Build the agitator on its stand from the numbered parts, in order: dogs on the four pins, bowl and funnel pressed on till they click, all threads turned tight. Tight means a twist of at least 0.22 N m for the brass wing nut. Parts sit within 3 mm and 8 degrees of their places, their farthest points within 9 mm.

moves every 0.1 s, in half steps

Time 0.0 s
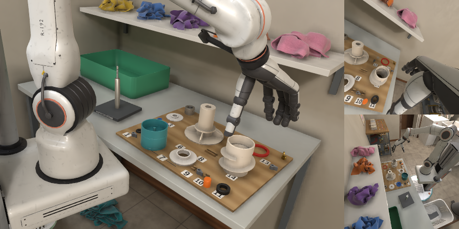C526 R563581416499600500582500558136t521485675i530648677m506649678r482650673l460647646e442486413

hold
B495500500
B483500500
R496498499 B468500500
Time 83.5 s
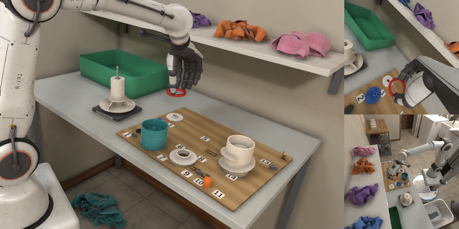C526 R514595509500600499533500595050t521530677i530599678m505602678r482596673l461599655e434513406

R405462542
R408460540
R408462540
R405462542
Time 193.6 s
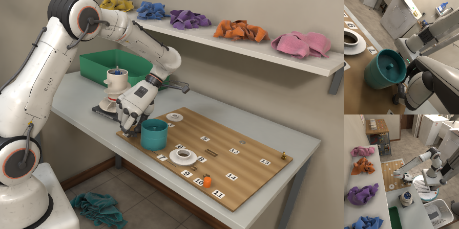C526 R480635481482598508445496417000t524551655i526580657m509561596r486557587l470558578e449527433

hold
R499494497m500501497r500501497l500501497
R499488497
R499480497m500502498r500502498
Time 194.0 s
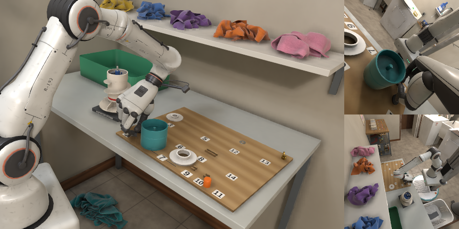C526 R480634481482598508445496417000t524551655i526580657m509562592r486558582l469559574e449527432

R500470500
R498452506500496500500m500501499r499502498
R496438511500490500500
R494442515500480500500
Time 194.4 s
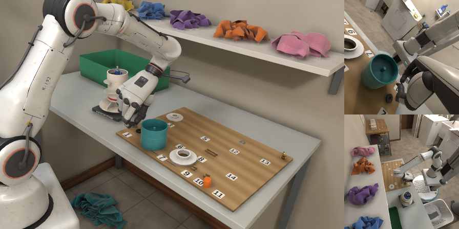C526 R479624483481598508448497415000t524551655i526580657m509564591r486560580l469559573e447525431

R494456517498470499500
R494466517498464499500
R494472517500462500500
R494476515500462500500
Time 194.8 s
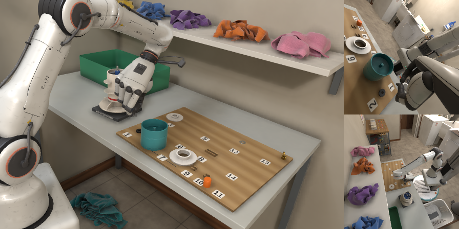C526 R478616487480598503471497404000t524551655i526580657m509564590r485561580l469559573e444526433

R494476517498462499500
R493476519498462499500
R493478519500464500500
R493478519500464500500
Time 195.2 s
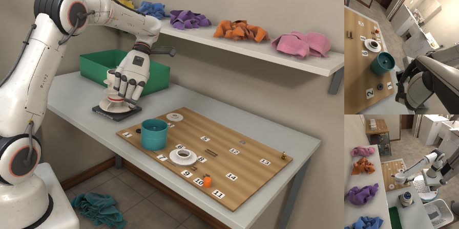C526 R477612490480598497496496400000t524551655i526580657m509564590r485561580l469559573e440526436

R493478519501462498500
R493478519501464498500
R492478521500464500500
R492480521500464500500
